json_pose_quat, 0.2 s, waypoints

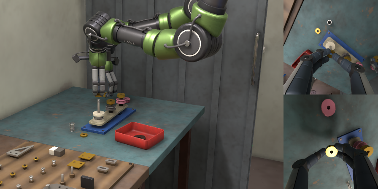R 649 -147 58, -16 5 -99, -95 28 17, 19, tips 0 -19 144, 12 17 145, -12 18 145. L 569 60 138, 0 0 -100, 53 -85 0, 4, tips 0 12 145, 12 -9 147, -12 -11 147. Base. Camera -99 1277 560, 37 -88 -30, -92 -39 2
{"right": {"position": [0.649, -0.147, 0.058], "rotation": [0.051, 0.598, -0.797, -0.069], "gripper": 0.019, "thumb": [0.000, -0.019, 0.144], "index": [0.012, 0.017, 0.145], "middle": [-0.012, 0.018, 0.145]}, "left": {"position": [0.569, 0.060, 0.138], "rotation": [0.000, -0.962, -0.273, 0.000], "gripper": 0.004, "thumb": [0.000, 0.012, 0.145], "index": [0.012, -0.009, 0.147], "middle": [-0.012, -0.011, 0.147]}, "base": [0.000, 0.000, 0.000]}

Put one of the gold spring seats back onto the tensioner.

{"right": {"gripper": 0.004, "thumb": [0.000, 0.008, 0.130], "index": [0.012, -0.003, 0.136], "middle": [-0.012, -0.006, 0.134]}, "left": {"position": [0.569, 0.062, 0.135], "gripper": 0.000, "thumb": [0.000, -0.017, 0.127], "index": [0.012, 0.015, 0.133], "middle": [-0.012, 0.013, 0.134]}}
